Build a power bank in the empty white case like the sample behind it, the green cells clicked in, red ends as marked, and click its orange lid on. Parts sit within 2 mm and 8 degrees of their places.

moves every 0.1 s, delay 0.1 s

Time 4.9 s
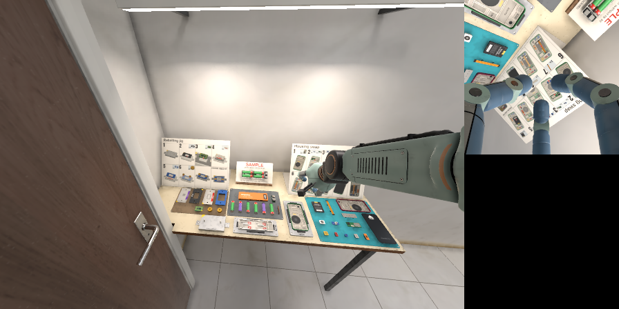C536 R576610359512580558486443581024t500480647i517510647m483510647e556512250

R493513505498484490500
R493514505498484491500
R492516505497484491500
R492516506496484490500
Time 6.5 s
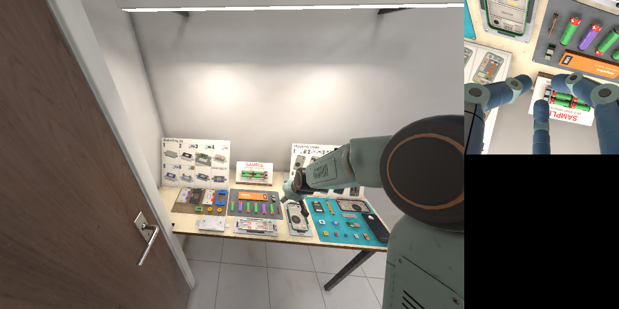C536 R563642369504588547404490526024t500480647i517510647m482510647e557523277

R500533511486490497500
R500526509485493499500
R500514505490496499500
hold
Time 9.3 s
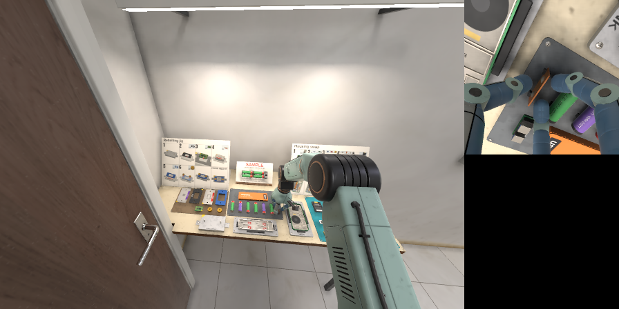C536 R561678377500600500400500508024t500480647i517510647m483510647e558558311

Rt500505500i495497500m505497500
Rt500505500i495497500m505497500
Rt500505500i495497500m505497500
Rt500505500i495497500m505497500
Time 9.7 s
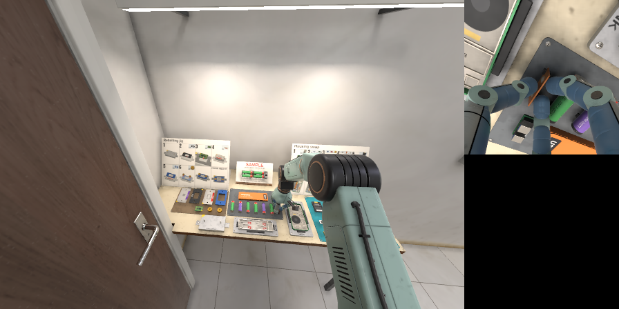C536 R561678377500600500400500508010t500487647i511507647m489507647e558557311

Rt500505500i495497500m505497500
Rt500501500i495497500m505497500
Rt500503498i496497497m504497497
Rt500506496i493495494m507495494
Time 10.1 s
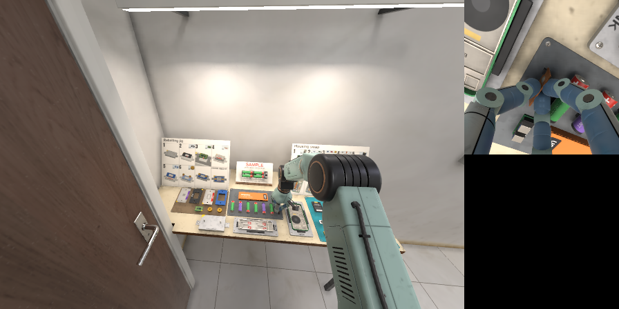C536 R561678377500600500400500508002t500490648i507505648m493505648e558557311

Rt500510495i490493492m510493492
Rm510494493
Ri490494494
R500500500
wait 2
R500489500
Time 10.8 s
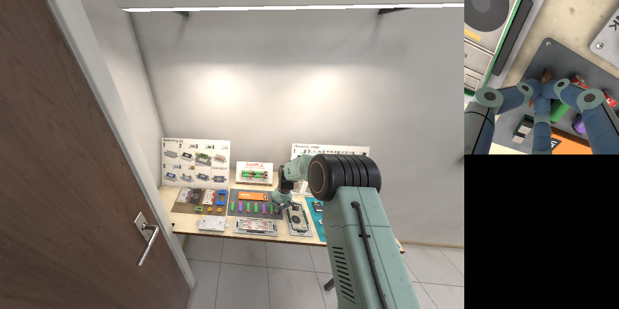C536 R562678377500600500400500508000t500491646i506504646m494504646e558558311

R498480498
R487480491500499500500
R474486484
R465491479
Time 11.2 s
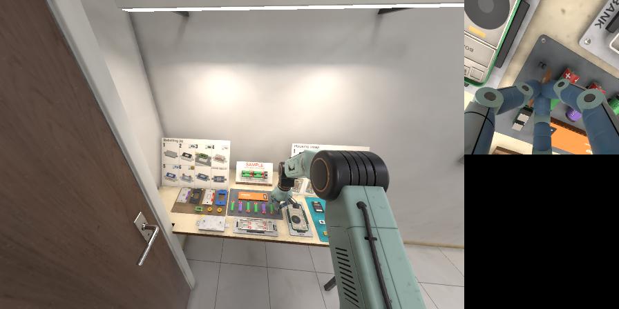C536 R559672375500600500400500507000t500491646i506504646m494504646e557553309

R461495476
R459498475
R459501475
R462502477
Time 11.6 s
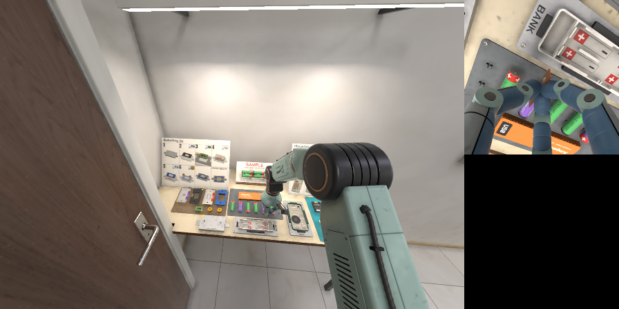C536 R543669365501600500400500507000t500491646i506504646m494504646e549545303

R466504479
R475507485
R482508489
R490506494
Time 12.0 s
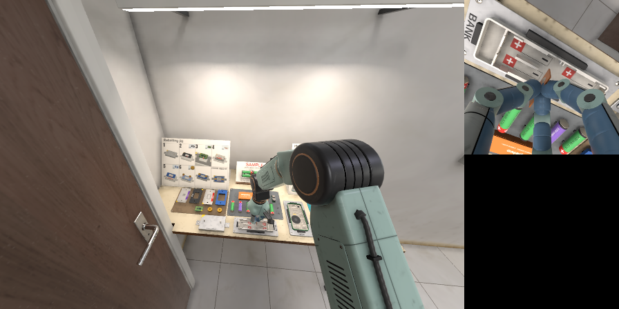C536 R528671356501600500400501507000t500491646i506504646m494504646e542543300

hold
hold
hold
hold
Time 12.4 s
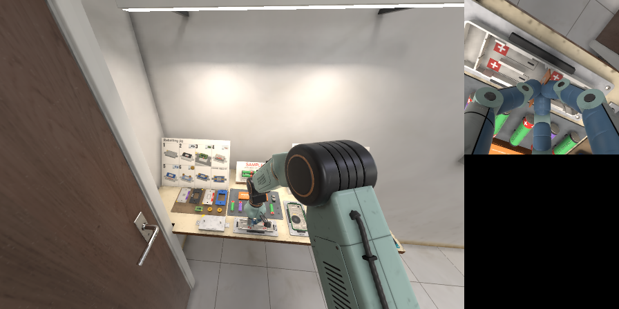C536 R526672354500600500400500507000t500491646i506504646m494504646e540543300

R500501501499501501500
R501502501
R501504501
R500505500
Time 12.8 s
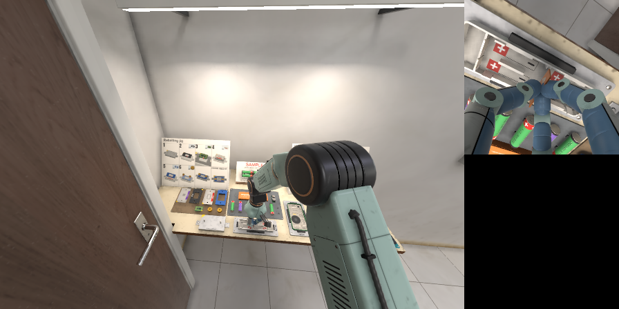C536 R526673355499600499400500508000t500491646i506504646m494504646e540544301

R500506500
R500506500
R500505500
hold
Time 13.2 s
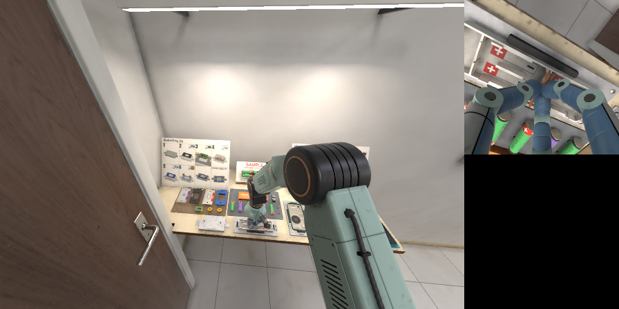C536 R526676355499600499400500508000t500491646i506504646m494504646e540545302

hold
Rt500508496i491494494m509494494
Rt500504498i496497497m504497497
Rt500499500i501500500m499500500
Rt500498500i502501500m498501500
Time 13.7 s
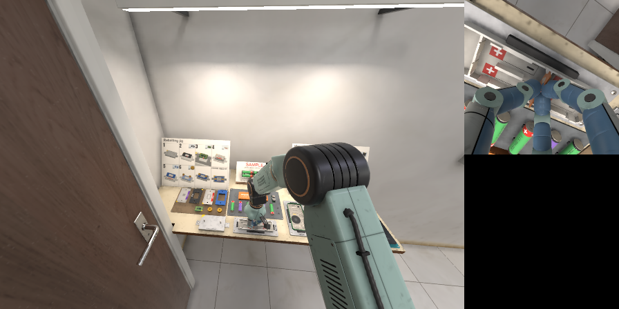C536 R526676355499600499400499508001t500491647i506505646m494505646e540545302

Rt500496500i504502500m496502500
Rt500495500i505503500m495502500
Rt500495500i505502501m495502501
Rt500498500
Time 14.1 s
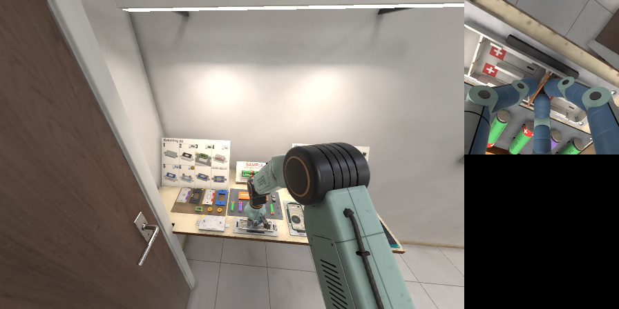C536 R526676355499600499400499508010t500486647i511507646m489507646e540545302

hold
Ri501500500
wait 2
R500490500
R502480502t500495500i505503500m495503500
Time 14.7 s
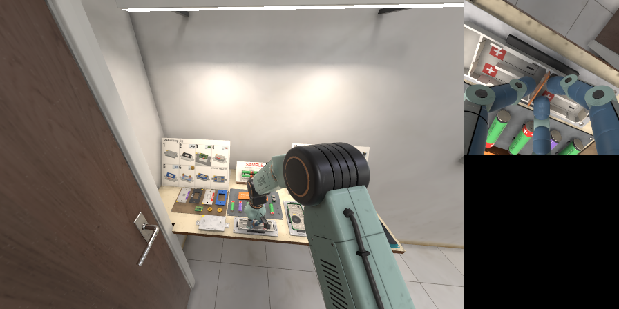C536 R526676354499600499400500508014t500484647i513507647m487508647e540545302

R510480511500499500500t500489500i510506500m490506500
R518486523
R525493532500499500500
R529497536
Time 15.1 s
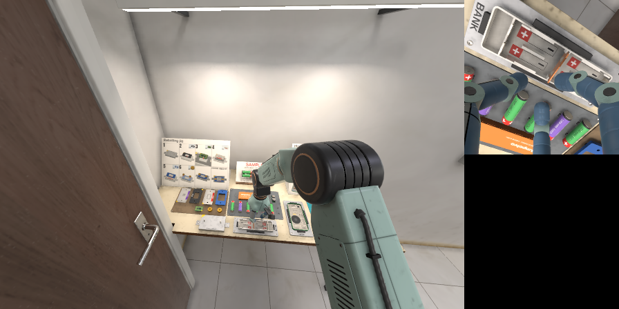C536 R531668362499600499400499507034t500474647i522512647m479512647e543543301

R530498537500499499500
R530499538
R529501538501499500500
R529503536501499500500
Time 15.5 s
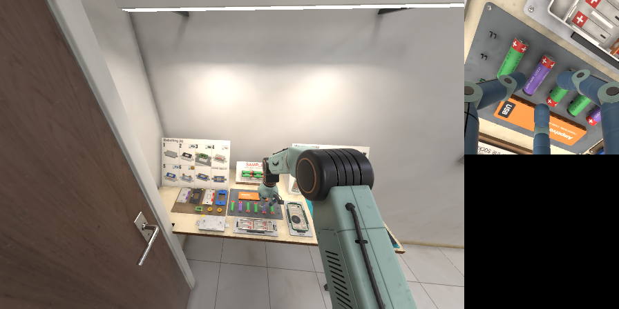C536 R545667378500600499400500505037t500473647i523513647m477513647e549552308

R527504534501499500500
R523505530501499500500
R519507523501499500500
R513509516
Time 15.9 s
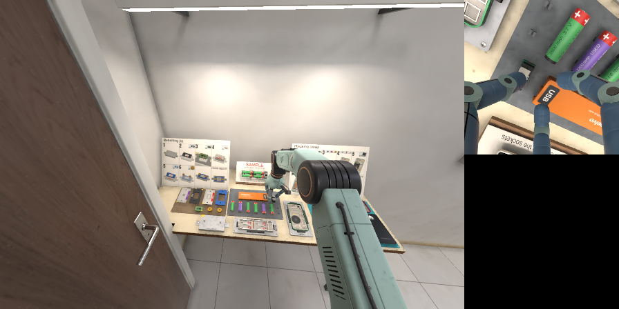C536 R555669392499600499400499503037t500473647i523513647m477513647e555564315

R507506509501499499500
hold
hold
R499500500500500500500
